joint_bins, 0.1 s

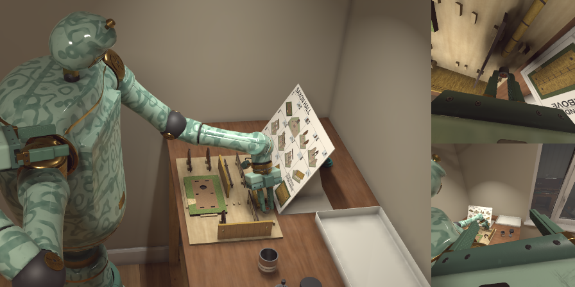R joints 86 66 56 143 -96 144 -5, 108 -296 624, 84 53 -8, 53 -82 20, 110. L joints 37 21 -20 61 73 -88 -30, 562 251 44, 22 -35 -91, 85 52 0, 20. Torso joints 417. Base. Camera 500 -1187 1276, -7 82 -57, 99 11 5

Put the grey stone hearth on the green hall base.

128 128 127 127 128 127 128 255 120 133 133 151 131 113 149 0 127 128 128 128
